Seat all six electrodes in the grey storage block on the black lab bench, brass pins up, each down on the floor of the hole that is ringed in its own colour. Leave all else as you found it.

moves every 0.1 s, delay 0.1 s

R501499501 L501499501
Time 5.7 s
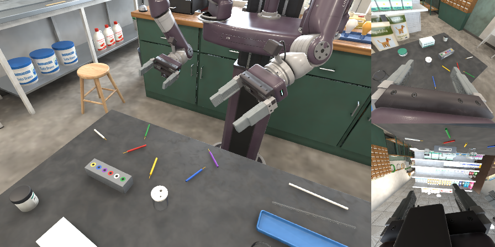C540 R463597423452506413585526455094e468530469 L515576345420550465462504593094e582490398

R502499500503499500500 L506499496500498500500
R502499499508498499500 L515499488500496500500
R503499497513497499500 L525499480500493500500
R506500493517497499493 L534499473500491500500
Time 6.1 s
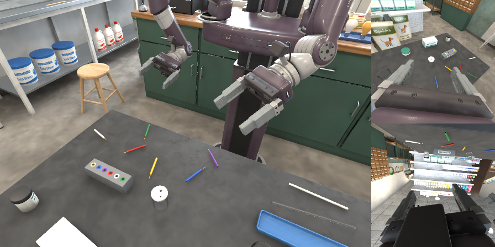C540 R463597423453513413586528458094e468527469 L519576341422550462459504591094e583490397

R508501488519497499500 L540499470500489500500
R511502484520497499493 L543499469500488500500
R513503479520497500500 L544499471499488500500
R515504475520498500492 L544499474499489500500
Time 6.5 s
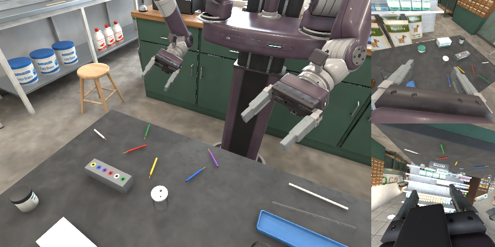C540 R466598417457537418588537471080e473513458 L535576329428550451445504584094e590490394

R518505469520501500500 L545499476500489500500
R522506462519503500492 L546499477500488500500
R525507457517504499500 L547500479500488500500
R526507455515506498493 L548500481500488500500
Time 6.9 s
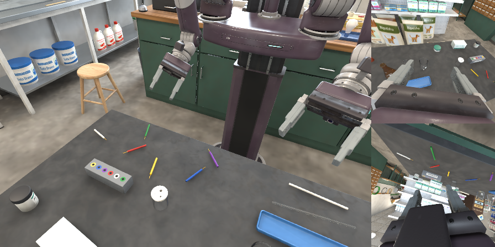C540 R474601402456558431588544481064e492501437 L554576319437549440433504574094e597490392

R526508455512507498500 L543499485500489499500
R527509456509508497492 L534499490500491499500
R526511455506510496500 L521499495
R526512455503512495495 L509499499499498500500
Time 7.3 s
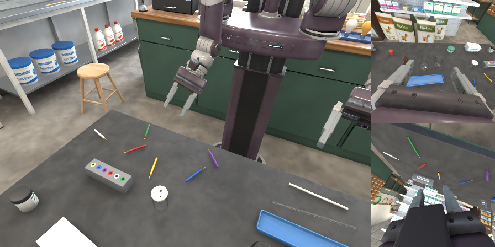C540 R486605382452570447587544478049e513497424 L571576313446550432423503564094e604490392

R525513456500514494500
R525514458498516492500 L499499501
R522514463496516491500
R519514468494516490500
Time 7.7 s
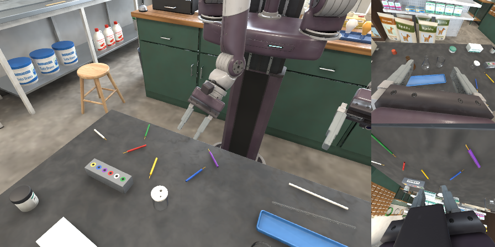C540 R497611363449575457585535460044e525503415 L572576312446549431423504563094e605490392

R514514474492516490500
R510513480492515490500
R507513485491514490500
R505512489491514490500
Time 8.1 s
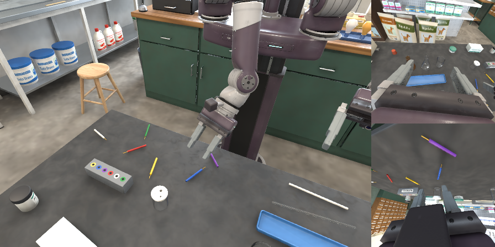C540 R503617352451578461577518439044e529511409 L572576312446549431423504563094e605490392

R503510494492513491500
R501506498493510492500
R499504501495506495500
R499502501
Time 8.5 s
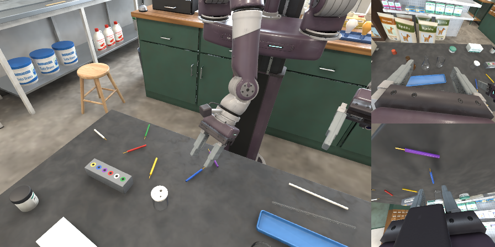C540 R505621349455580460567501426044e529516408 L572576312446549432423504563094e605490392

R499502502
hold
hold
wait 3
R499499502 L500498502
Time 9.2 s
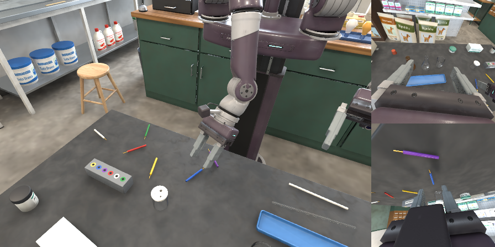C540 R505622349455580460567500425044e529517408 L572576312446549432423504563094e605490392

R499498503 L499497503
hold
hold
hold
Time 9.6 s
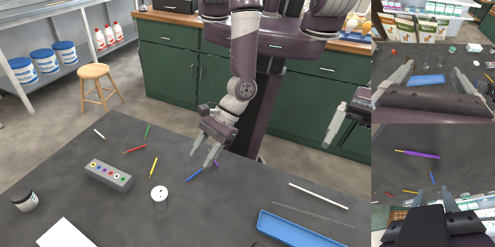C540 R505622350455580460567500425044e529517408 L572575313446549432423504563094e605490392

L500499501
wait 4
R499507501500500500484
R498515500
R498518500
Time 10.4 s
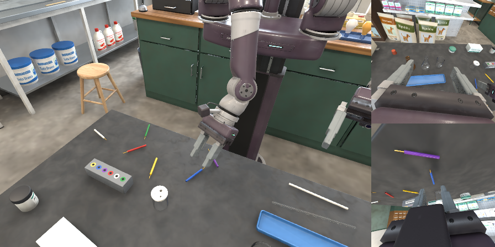C540 R505623349455580460567500425028e529518408 L572575313446549432423504563094e605490392

R499516500
R500513500
R500510501
R500507501
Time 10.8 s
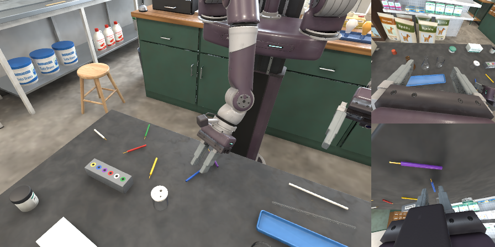C540 R504630349455580460566501425028e528525407 L572575313446549432423504563094e605490392

R499505502
R499503501
R500502501
R500501501
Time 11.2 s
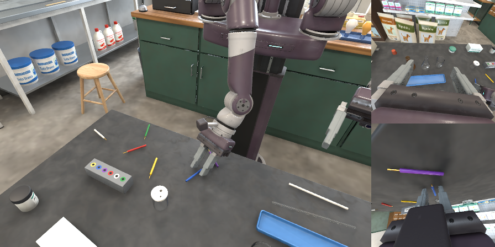C540 R504633349455580460567500425028e528527406 L572575313446549432423504563094e605490392

hold
hold
R500501501500500499472
hold
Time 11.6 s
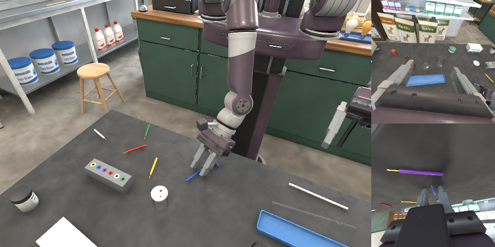C540 R504633349455580460566500425028e528527406 L572575313446549432423504563094e605490392

hold
hold
hold
R498501502502500498500
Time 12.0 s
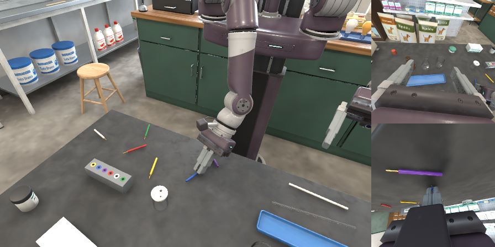C540 R504633349455580460567499425005e528527406 L572575313446549432423504563094e605490392

R498502502504500496500
hold
R499501502
hold
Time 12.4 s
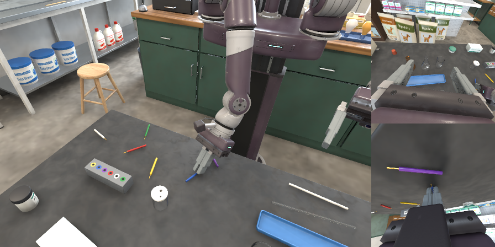C540 R504633349458583462567500425005e527526406 L572575313446549432423504563094e605490392

hold
R499494502
R499487502501500500500
R498481501502498501500
R497480502504495503500
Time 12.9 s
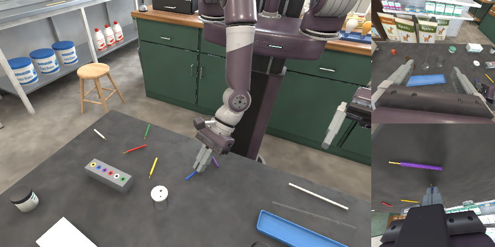C540 R504630349458583463567500426005e527524406 L572575313446549432423504563094e605490392

R495481501506492505500
R493485502509489508500
R492487501510487509500
R491488501510486509500
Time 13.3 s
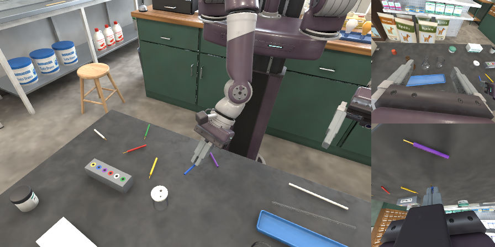C540 R502623349456583466576514436005e526517406 L572575313446549432423504563094e605490392

R489488502510486508500
R488488502510486508500
R487488502510487509500
R487489502510487509500
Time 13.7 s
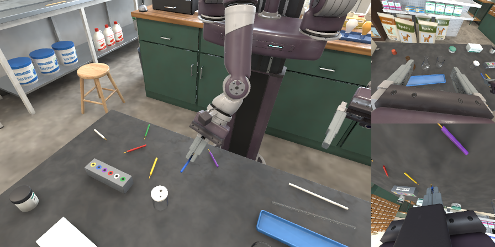C540 R497618349452582468584532456005e525514406 L572575313446549432423504563094e605490392

R486490502511486509500
R485490502511486508500
R483490502510486509500
R482490502510487509500
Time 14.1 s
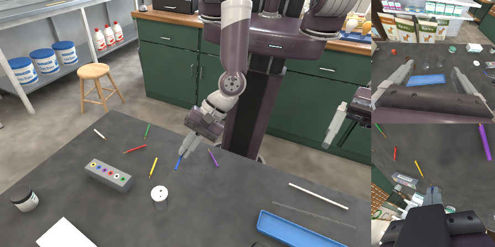C540 R491614349448580471585548480005e523512406 L572575313446549432423504563094e605490392

R482491502510487509500
R482491502510487508500
R481492502510486508500
R480492502510486509500
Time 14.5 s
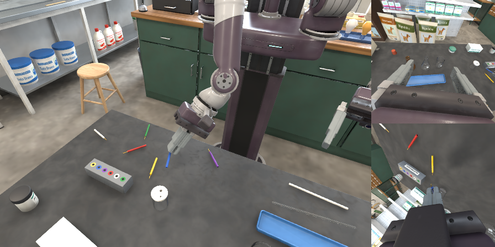C540 R484611350443577472580560504005e520510406 L572575313446549432423504563094e605490392

R479493502510486509500
R480493501510487509500
R480493502510487509500
R479493502510486508500
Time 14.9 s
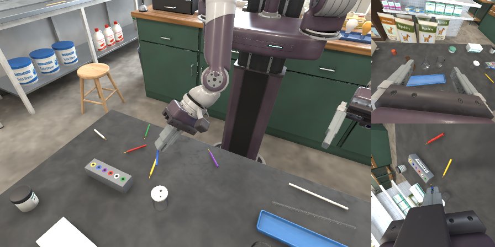C540 R475608350439574472568568529005e516509406 L572575313446549432423504563094e605490392

R479494502510486508500
R479495502510487509500
R479496502510486509500
R479496501510486508500
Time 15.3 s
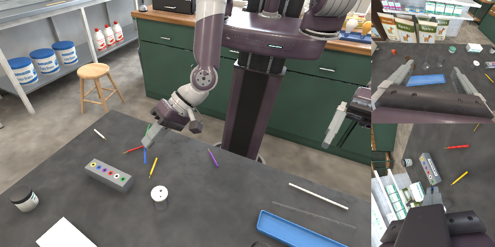C540 R466606350435570470551569552005e511509407 L572575313446549432423504563094e605490392

R480496501510486508500
R480497501510487509500
R480497501510486509500
R480497501509486509500
